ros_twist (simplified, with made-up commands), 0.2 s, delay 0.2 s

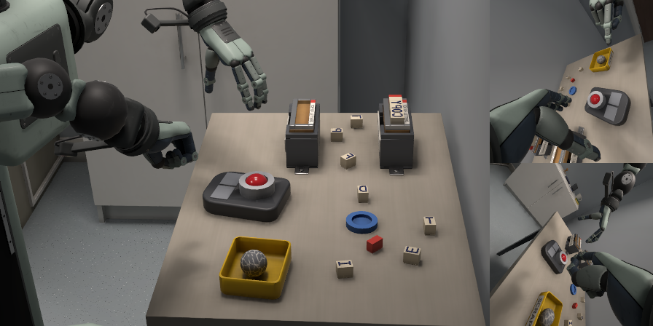R 425 -125 142, 24 13 -96, 3 99 14, 0, tips 28 66 80, 24 92 102, 5 34 54, -8 32 50. L 403 113 158, 0 0 -100, -92 38 0, 81, tips 13 10 103, 18 -88 104, 3 -90 105, -11 -90 102. Base. Camera 895 -973 716, -35 79 -50, 93 37 -6

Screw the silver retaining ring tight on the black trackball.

right_twist: {linear: {x: 0.004, y: -0.002, z: -0.001}, angular: {x: 0.00, y: 0.00, z: 0.00}}
right_gripper: {position: 0.000}
right_thumb: {thumb_x: 0.000, thumb_y: 0.000, thumb_z: 0.000}
right_index: {index_x: 0.000, index_y: 0.000, index_z: 0.000}
right_middle: {middle_x: 0.000, middle_y: 0.000, middle_z: 0.000}
right_ring: {ring_x: 0.000, ring_y: 0.000, ring_z: 0.000}
left_twist: {linear: {x: 0.000, y: 0.000, z: 0.000}, angular: {x: 0.00, y: 0.00, z: 0.00}}
left_gripper: {position: 0.081}
left_thumb: {thumb_x: 0.000, thumb_y: 0.000, thumb_z: 0.000}
left_index: {index_x: 0.000, index_y: 0.000, index_z: 0.000}
left_middle: {middle_x: 0.000, middle_y: 0.000, middle_z: 0.000}
left_ring: {ring_x: 0.000, ring_y: 0.000, ring_z: 0.000}
cmd_vel: {linear: {x: 0.000, y: 0.000}, angular: {z: 0.00}}
